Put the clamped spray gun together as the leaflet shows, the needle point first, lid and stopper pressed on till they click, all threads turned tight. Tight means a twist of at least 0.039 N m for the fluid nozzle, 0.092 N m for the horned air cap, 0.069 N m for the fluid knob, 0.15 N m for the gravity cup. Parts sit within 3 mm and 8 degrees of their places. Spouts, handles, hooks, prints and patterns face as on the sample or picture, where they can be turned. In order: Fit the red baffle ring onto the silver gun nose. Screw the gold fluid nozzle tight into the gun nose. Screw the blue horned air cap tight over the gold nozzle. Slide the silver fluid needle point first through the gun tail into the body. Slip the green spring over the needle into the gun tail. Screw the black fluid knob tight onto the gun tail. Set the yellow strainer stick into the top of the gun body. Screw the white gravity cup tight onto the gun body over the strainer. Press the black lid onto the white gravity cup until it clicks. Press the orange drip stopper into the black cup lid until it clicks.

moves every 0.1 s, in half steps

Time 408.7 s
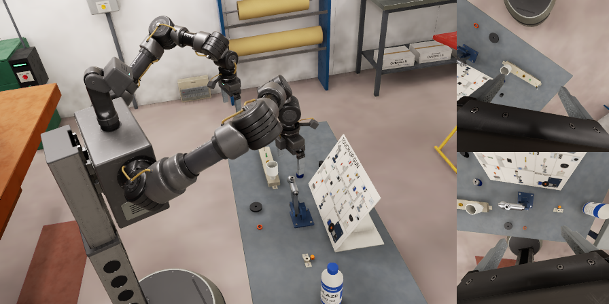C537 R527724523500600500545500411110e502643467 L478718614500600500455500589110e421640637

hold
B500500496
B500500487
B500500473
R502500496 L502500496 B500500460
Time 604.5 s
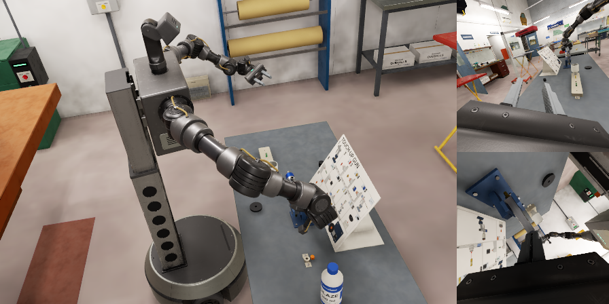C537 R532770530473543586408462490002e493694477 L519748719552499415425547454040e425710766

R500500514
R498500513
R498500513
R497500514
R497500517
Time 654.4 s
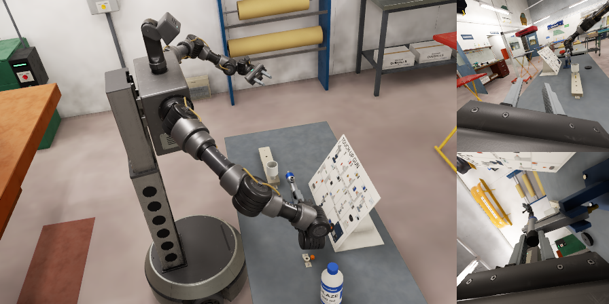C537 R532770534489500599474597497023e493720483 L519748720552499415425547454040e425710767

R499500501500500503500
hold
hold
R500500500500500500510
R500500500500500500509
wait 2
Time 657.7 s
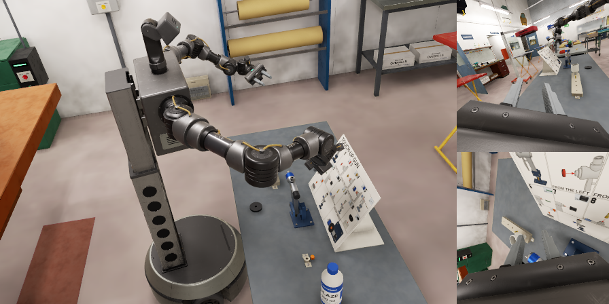C537 R550759563493579561558553438035e503692486 L519748720552499415425547454040e425710766

R453508591471478481500
R449512592471476484500e556482565
R445514590471476484500
R441516586472476485500
R437518582471474486500
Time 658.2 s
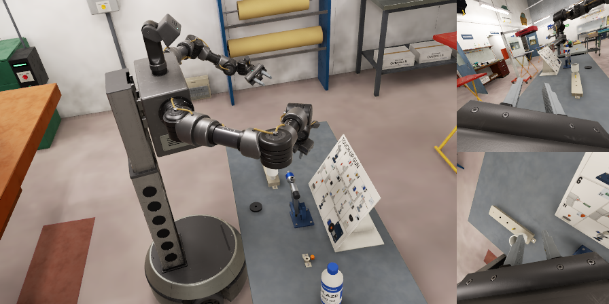C537 R537762586497592539576528442035e516688503 L519748720552499415425547454040e425711767

R435522577471474489500
R436526572471474489500
R437530565471474492500e544484637
R437538559471474492500e534474650
R439550555472474494500e524482651
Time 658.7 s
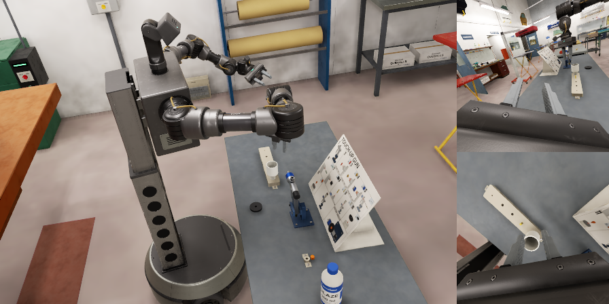C537 R522769603499599514590507456035e528684535 L519748720552499415425547454040e425710767

R444564545476478495500e511496640
R455572534483484497500e504518609
R471574519490490498500e499534572
R486570508
R494558503499498501500
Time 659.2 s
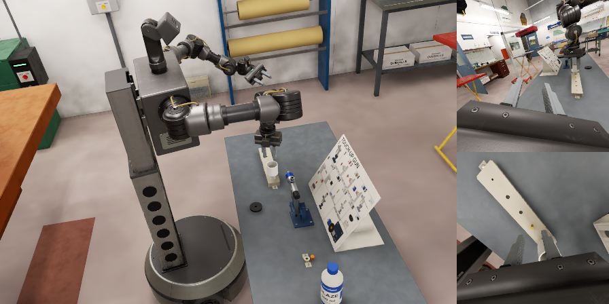C537 R512786610501600501595499467035e529689559 L519748720552499415425547454040e425710767

R499540499
R501522501
hold
hold
hold
hold
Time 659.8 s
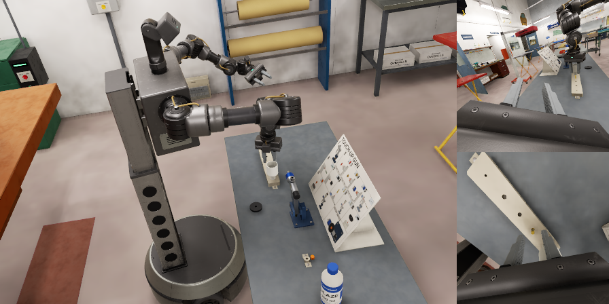C537 R512792610500600500595500468035e529694560 L519748720552499415425547454040e425710767

hold
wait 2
R499502499
R499508499
R497518497
R499528499
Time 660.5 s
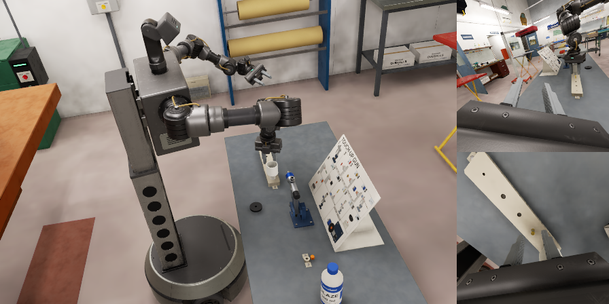C537 R512794610500600500595500468035e529695560 L519748720552499415425547454040e425710767

R499532499
R499532499
R500522500
R500514500
hold
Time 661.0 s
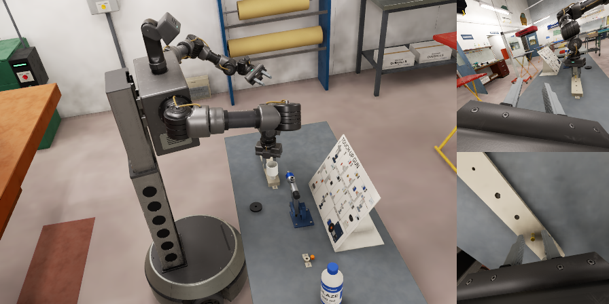C537 R512800610500600500595500468035e528700560 L519748720552499415425547454040e425710767

hold
hold
R500500500500500500465
hold
hold
hold
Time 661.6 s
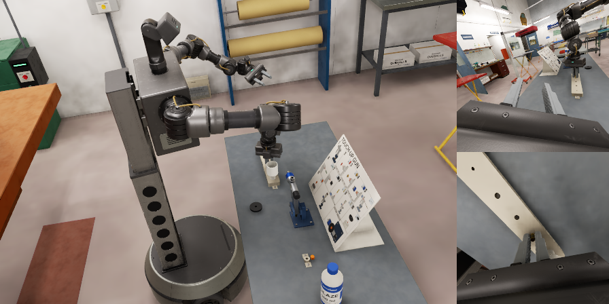C537 R512800610500600500595500468008e528700560 L519748720552499415425547454040e425710767

hold
hold
R500492500
R500480500
R500462500
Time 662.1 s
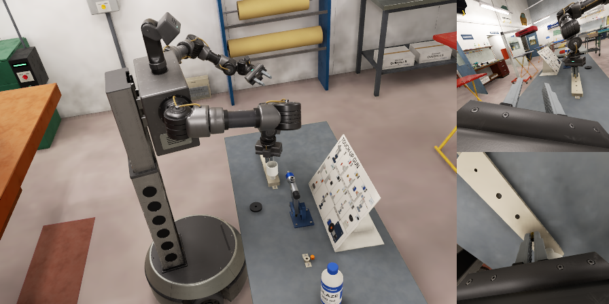C537 R512798610500600500595500468007e529699560 L519748720552499415425547454040e425710767

R499444499
R499424499e504438499
R500406500e500420497
R500402500
R499410499
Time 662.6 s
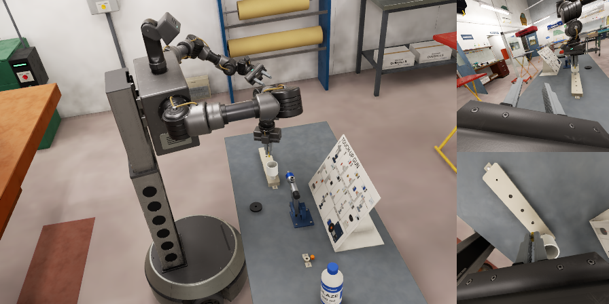C537 R511778610501600501595500468007e529684559 L519748720552499415425547454040e425711766

R499426499e493436496
R500444500e490434504
R500466500e491452505
R500484500e494472503
Re499494499
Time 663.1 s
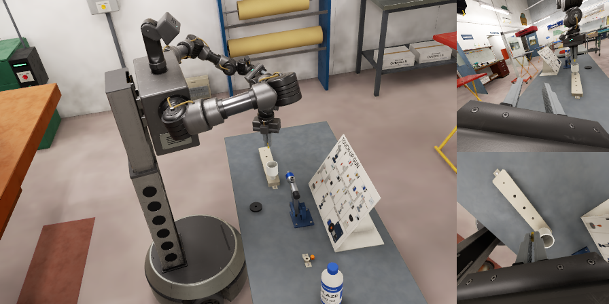C537 R511768610500600500595500468007e527671558 L519748720552499415425547454040e425710766

hold
R500500500
B499500499
B491500495
B479500487
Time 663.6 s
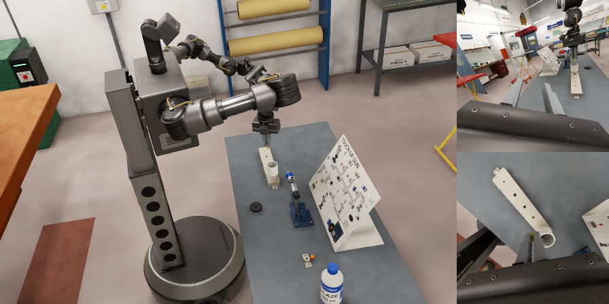C537 R510768609500600500594500467007e526671557 L519749718551499414424547454040e424710766

B472500482
B476500484
B489500490
B498500485
B502500470
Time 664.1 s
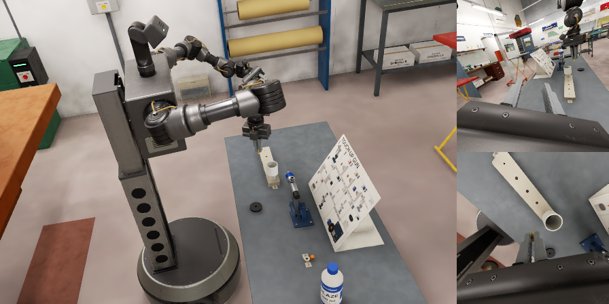C537 R501768600500600500592500461007e514671548 L517748709546499411422547459040e424710762

R504504499 L509504497 B501500453
B500500443
R495496491 B500500440
B500500446
B500500460
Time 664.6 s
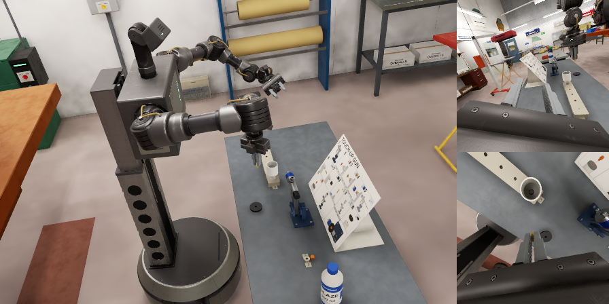C537 R498768577500600501582500443007e500671525 L535748680527500404415547476040e454711753

B500500479
L497500506
R497498503 L496498504
hold
L500500500
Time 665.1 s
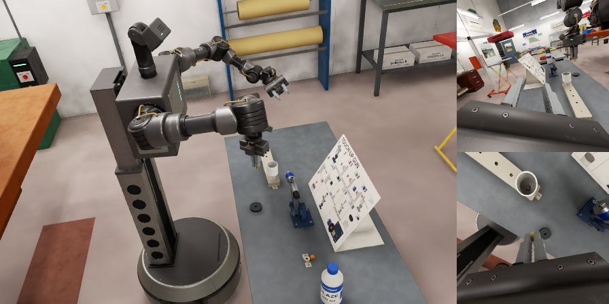C537 R497767576500600500581500442007e497671521 L536748678525499403415547478040e460711750

hold
hold
hold
R509492492
R523484481
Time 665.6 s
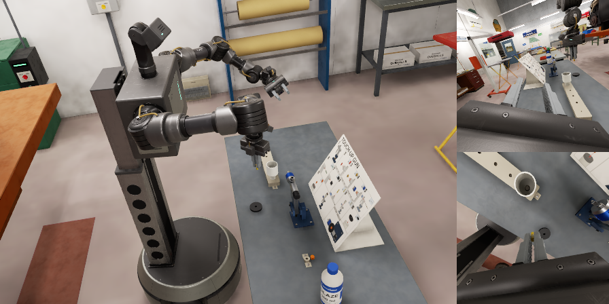C537 R498767575500600500581500442007e497671521 L536748678525499403415547477040e459711750

R538476467
R549472456
R561466445
R573462437499498499500
R578460434
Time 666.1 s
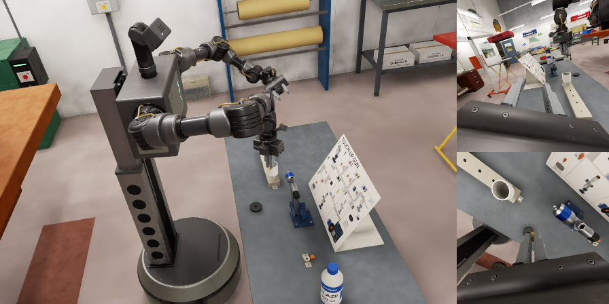C537 R513759562500600500582500442007e493666511 L536748678525499403415547478040e459711750

R578460434e481472471
R572464440e485474481
R564470448
R551482460
R536496471
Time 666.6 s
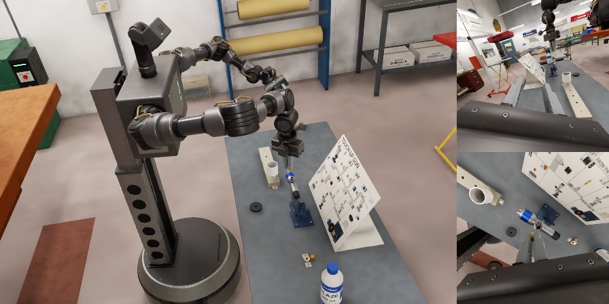C537 R528752550501600500582500442007e490662506 L536748678525499403415547478040e459710750

R520508484
R507516493
R500514500
hold
hold
hold
